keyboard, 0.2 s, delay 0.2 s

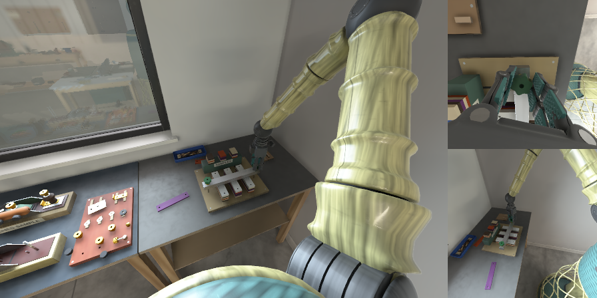R 180 647 655, 0 100 0, 7 0 -100, 35. Base. Camera 758, 0 63 77, 100 0 0

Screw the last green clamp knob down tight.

> d1 e25 x10
